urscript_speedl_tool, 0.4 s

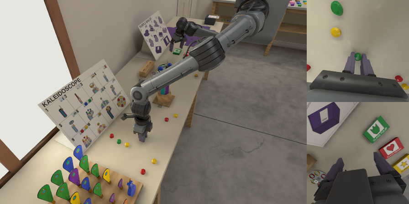R 178 685 1403, -11 98 15, 84 1 55, 94. L -56 760 579, 0 100 0, 39 0 92, 20. Base. Camera 778, 0 67 74, 100 1 0

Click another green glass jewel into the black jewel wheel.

speedl(in_tool([0.000, 0.000, 0.000, 0.00, 0.00, 0.00]), a=5) # right
rq_move(0) # right
speedl(in_tool([0.002, 0.030, -0.065, 0.00, 0.00, 0.00]), a=5) # left
rq_move(254) # left
set_base([0.000, 0.000, 0.000])
